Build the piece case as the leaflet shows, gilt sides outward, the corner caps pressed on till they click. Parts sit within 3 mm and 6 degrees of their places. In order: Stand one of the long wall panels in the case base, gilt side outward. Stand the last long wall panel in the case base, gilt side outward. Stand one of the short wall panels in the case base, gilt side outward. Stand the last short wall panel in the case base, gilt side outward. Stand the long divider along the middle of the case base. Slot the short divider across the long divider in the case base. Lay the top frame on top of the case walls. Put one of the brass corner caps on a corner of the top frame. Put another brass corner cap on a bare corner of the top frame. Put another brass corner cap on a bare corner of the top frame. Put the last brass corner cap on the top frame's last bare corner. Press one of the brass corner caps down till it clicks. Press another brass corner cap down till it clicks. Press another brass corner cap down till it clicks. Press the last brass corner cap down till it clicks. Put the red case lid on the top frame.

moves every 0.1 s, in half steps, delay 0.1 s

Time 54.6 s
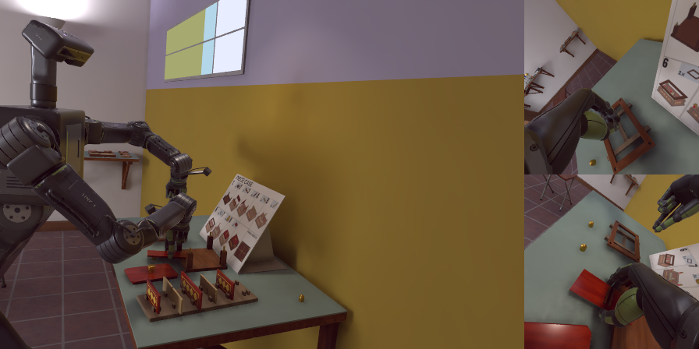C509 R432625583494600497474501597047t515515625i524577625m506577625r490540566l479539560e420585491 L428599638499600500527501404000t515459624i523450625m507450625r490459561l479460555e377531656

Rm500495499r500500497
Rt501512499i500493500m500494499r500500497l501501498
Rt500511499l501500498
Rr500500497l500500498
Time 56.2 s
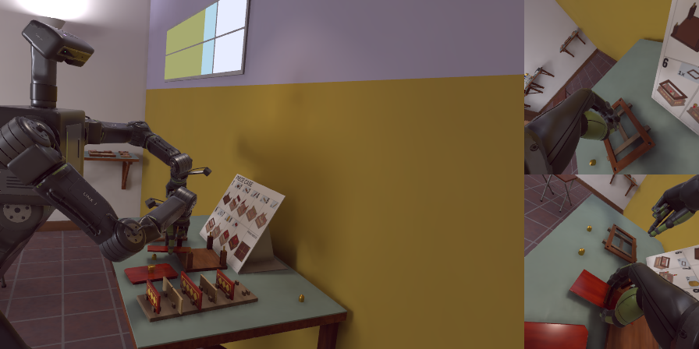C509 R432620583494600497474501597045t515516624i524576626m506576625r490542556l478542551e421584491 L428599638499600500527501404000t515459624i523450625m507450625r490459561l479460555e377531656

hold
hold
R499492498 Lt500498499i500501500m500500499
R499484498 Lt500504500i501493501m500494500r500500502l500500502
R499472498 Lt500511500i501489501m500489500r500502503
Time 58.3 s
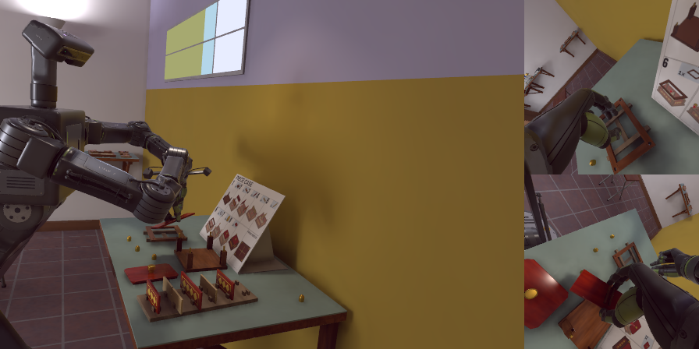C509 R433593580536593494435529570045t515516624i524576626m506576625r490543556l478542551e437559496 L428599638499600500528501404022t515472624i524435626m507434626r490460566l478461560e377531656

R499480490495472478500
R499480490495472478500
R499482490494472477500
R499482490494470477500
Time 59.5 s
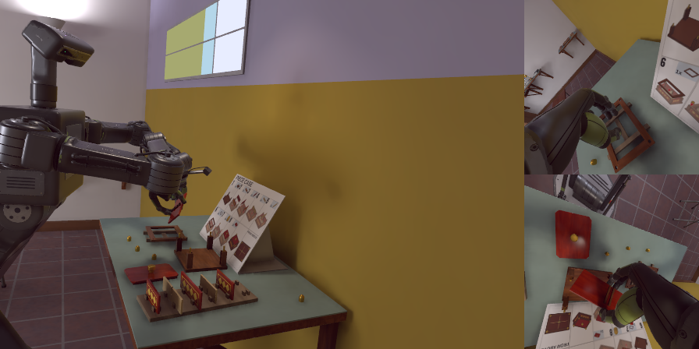C509 R436582576574564521433572516045t515516624i524576626m506576625r490543556l478542551e442541496 L428598637498600500524500403022t515472624i524435626m507434626r490460566l478461560e377531656

R503484487493472480500e502486499 L520450439492532509500e530468486
R503484487495472478500e505478491 L525440424492538512500e546444474
R503486487495470478500 L527434417492542512500e550426466
R503486487494472477500 L529434413492542512500e549414456
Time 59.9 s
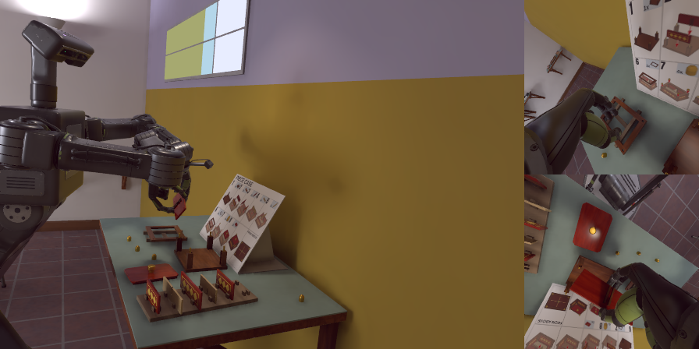C509 R437578574578552535445583499045t516516625i524576626m506576625r490543556l478542551e443536494 L433587623490599496499496400022t515472624i524435626m507434626r490460566l478461560e384524652

R503486487494472477500 L529436413492540512500e547426453
R504486489495472478500 L529438413491540511500e541436450
R504488489493472480500e504498483 L531438409491540511500e539440447
R502492490493474480500e503504485 L531438406492540512500e539454444
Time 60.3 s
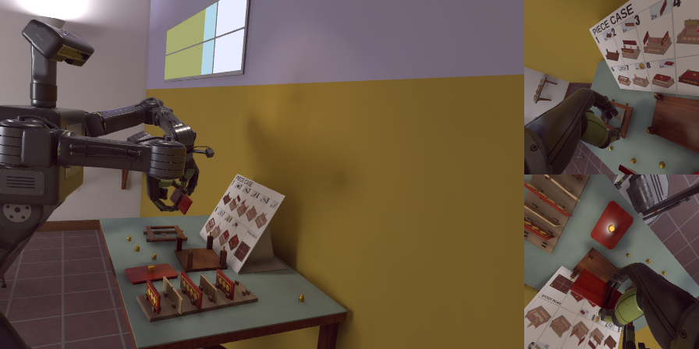C509 R439575573576541550461591485045t516516625i524576626m506576625r490543556l478542551e444531491 L440573604480598494469488406022t515472624i524435626m507434626r490460566l478461560e394507642

R502494490496478483500 L533438405490542513500e538468445
R502494493497484487500 L531442406489544512500e536476446
R499496496498490491500 L529450410489542512500
Rt500512498 L523466421491538511500
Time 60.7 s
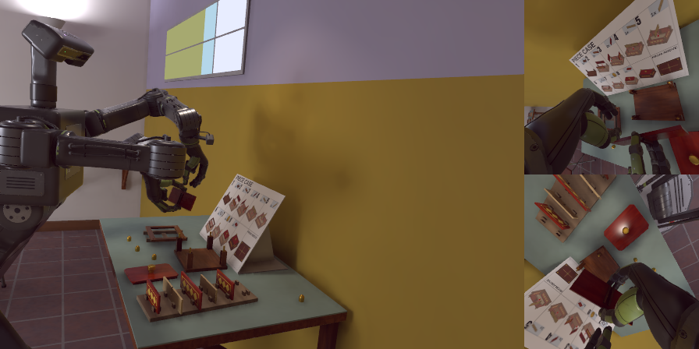C509 R439574572573535559474594477045t516516625i524576626m506576625r490543556l478542551e445531488 L446562586470595495445479419022t515472624i524435626m507434626r490460566l478461560e402498629

R497498497 L514484436494532508500
L505504456495520504500
L499518474497510503500
L495520488
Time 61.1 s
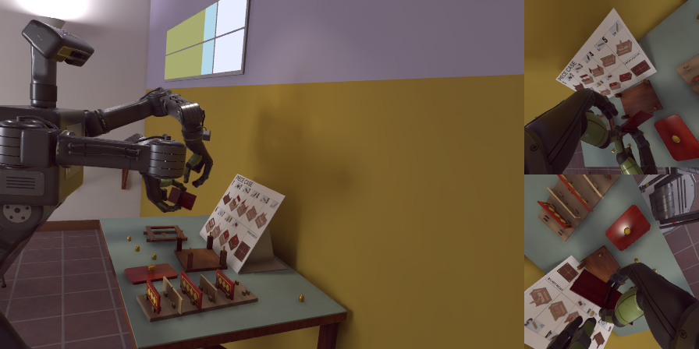C509 R439574572572534560476594476045t516516624i524576626m506576625r490543556l478542551e445530488 L449559571463593498429471436022t515472624i524435626m507434626r490460566l478461560e408498621

L495514494
L496506498
hold
hold
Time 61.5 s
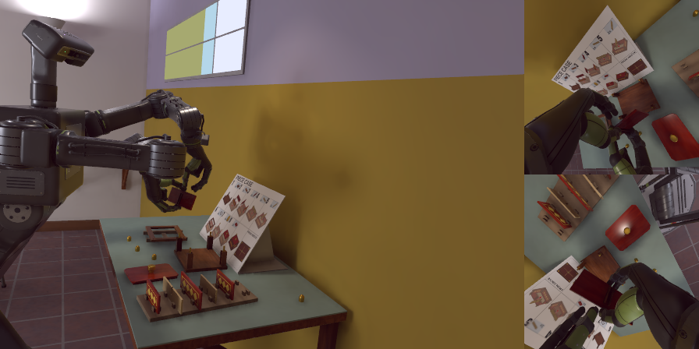C509 R439574572572534560476594476045t516516624i524576626m506576625r490543556l478542551e445530488 L449562570463593498429470436022t515472624i524435626m507434626r490460566l478461560e409500620

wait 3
R497498500 L497498500
hold
hold
R499498498
hold
hold
L496504498498500501500
Rt499511498 L496510498495502504500
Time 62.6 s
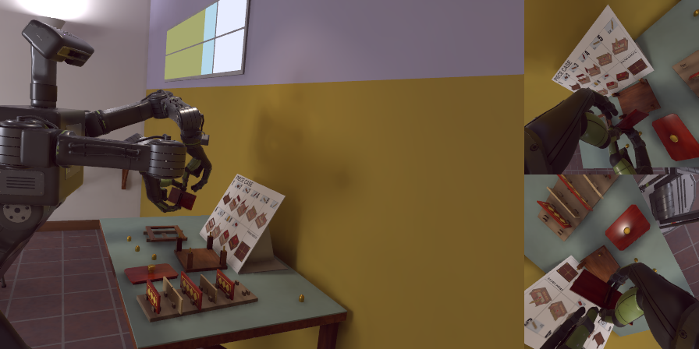C509 R439574572572534560476594476045t516516624i524576626m506576625r490543556l478542551e445530488 L449562571463593498429470436022t515472624i524435626m507434626r490460566l478461560e409500621

L496518498494502505500
L496524498494500505500
L495528497494500505500
L495524494e503510500
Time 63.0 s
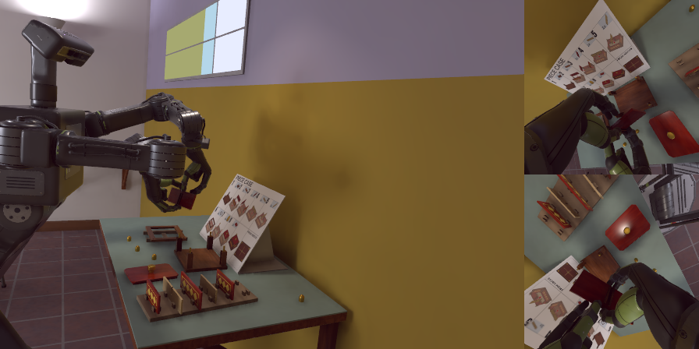C509 R439574572572534560476594476045t514516624i524576626m506576625r490543556l478542551e445530488 L448566570459591495429465438022t515472624i524435626m507434626r490460566l478461560e410503622

L492520494498500501500
Rt502512499i500494499 L494516492
L495512494
L496506495
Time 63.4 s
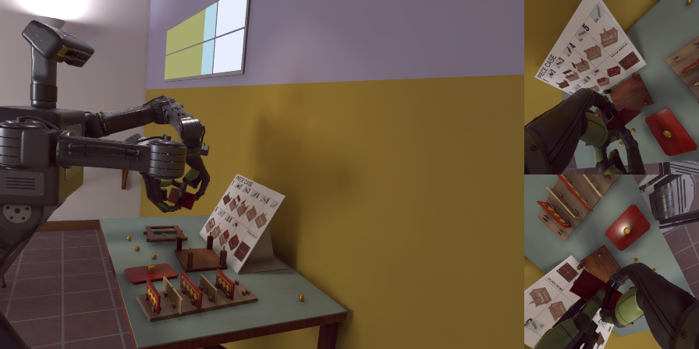C509 R439574572572534560476594476045t514516624i524576626m506576625r490543556l478542551e445531488 L447571569458590493430463439022t515472624i524435626m507434626r490460566l478461560e410505622

L496502498
hold
L499498498
hold
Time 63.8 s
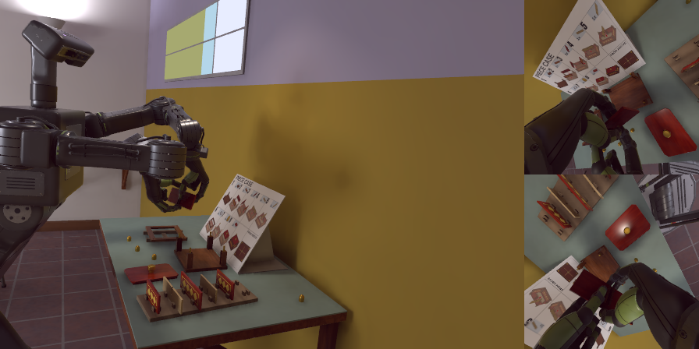C509 R439574572572534560476594476045t515516624i524576626m506576625r490543556l478542551e445531488 L447572569458590493430463439022t515472624i524435626m507434626r490460566l478461560e410505622

Lt501493501i497506500m497506500
Lt501489500i498506500m497506501
Li498506500m498507500
Li499506500m500507499
Lt500493499i499505499
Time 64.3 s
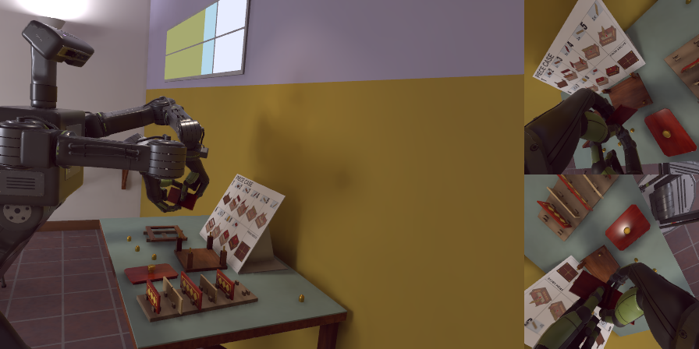C509 R439574572572534560476594476045t515516624i524576626m506576625r490543556l478542551e445531488 L447572569458590493430463439007t516463625i521441626m504441626r490460566l478461560e411505622

Lt500490498i500504499
Lt500488497
Lt500488496i500505499m500502499
Lt499488496i500507498m500503499
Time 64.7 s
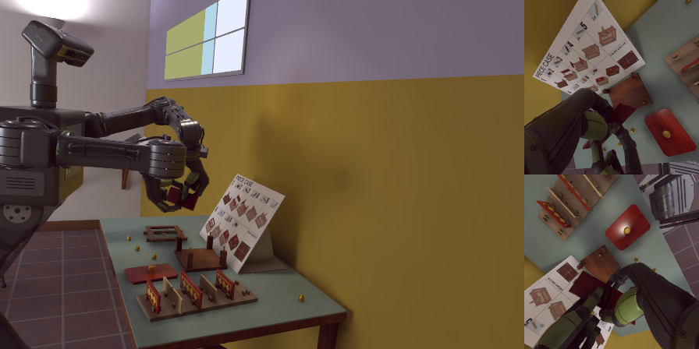C509 R439574572572534560476594476045t515516624i524576626m506576625r490543556l478542551e445531488 L447572569458590493430463439002t516460625i521443626m504444626r490460566l478461560e411505622

Li500508498m500505498
Lt498490496i499509497m500506498
Li499510497m500507498
hold
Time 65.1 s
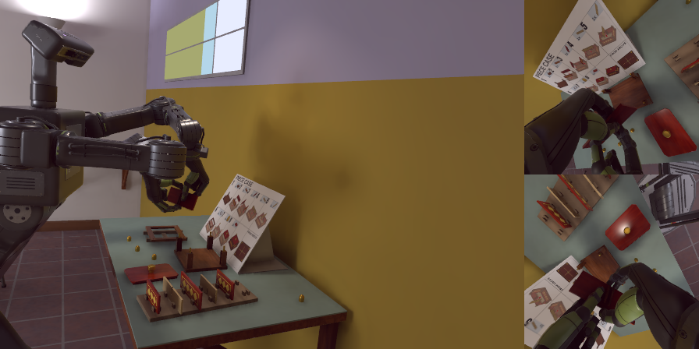C509 R439574572572534560476594476045t515516624i524576626m506576625r490543556l478542551e445531488 L447572569458591493430463439001t515461625i521444626m504445626r490460566l478461560e411505622

Rt501509499i499495499m500496499
Rt500503500i500498500m500499500
Rt500499500i500501500m500501500
Rt500497500i500503500m500503500
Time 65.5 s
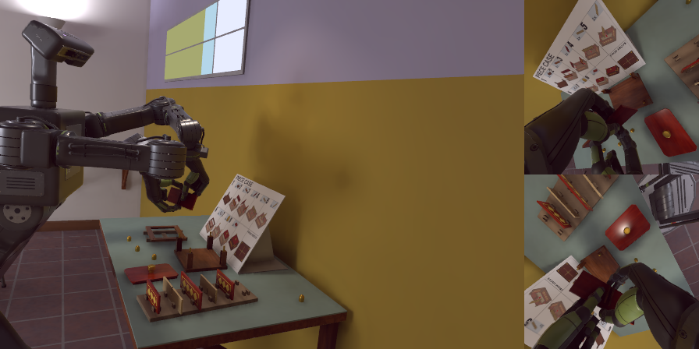C509 R439574572572534560476594476047t515515625i524576626m506577625r490543556l478542551e445531488 L447572569458591493430463439001t515463625i521446626m503447626r490460566l478461560e411505622

Rt500495500i500505500m500505500
Rt500492500i500509500m500508500r500498504l500500503
Rt500495500i500507500m500506500r500499503l500499503
Rr500498506l501498506
